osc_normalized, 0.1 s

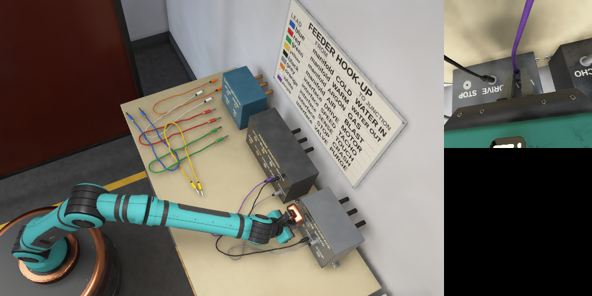R 902 -644 59, 73 -17 -66, 22 97 0, 12. Camera 374 -826 1352, 34 40 -85, 79 -61 3

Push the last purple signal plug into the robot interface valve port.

[0.006, 0.000, -0.001, 0.000, 0.000, 0.000, 1.00]
